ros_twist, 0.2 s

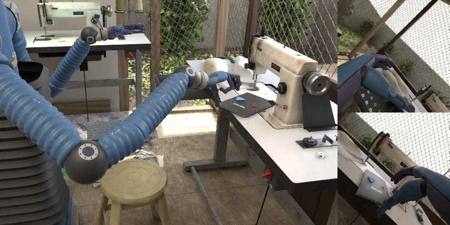R 919 -189 836, 58 18 -80, 78 16 60, 86, tips 15 -10 142, 23 90 142, 6 91 142, -9 31 71. L 631 339 988, 83 -55 6, -55 -83 -3, 116, tips 15 27 139, 23 -111 142, 6 -111 142, -11 -111 137. Camera 417 -1347 1345, 20 88 -43, 98 -21 3

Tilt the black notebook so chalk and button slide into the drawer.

right_twist: {linear: {x: 0.036, y: 0.032, z: -0.023}, angular: {x: -0.18, y: 0.09, z: 0.10}}
right_gripper: {position: 0.085}
right_thumb: {thumb_x: 0.000, thumb_y: 0.000, thumb_z: 0.000}
right_index: {index_x: 0.000, index_y: 0.000, index_z: 0.000}
right_middle: {middle_x: 0.000, middle_y: 0.000, middle_z: 0.000}
right_ring: {ring_x: 0.000, ring_y: 0.000, ring_z: 0.000}
left_twist: {linear: {x: -0.001, y: 0.003, z: 0.000}, angular: {x: 0.00, y: 0.00, z: 0.00}}
left_gripper: {position: 0.116}
left_thumb: {thumb_x: 0.000, thumb_y: 0.000, thumb_z: 0.000}
left_index: {index_x: 0.000, index_y: 0.000, index_z: 0.000}
left_middle: {middle_x: 0.000, middle_y: 0.000, middle_z: 0.000}
left_ring: {ring_x: 0.000, ring_y: 0.000, ring_z: 0.000}
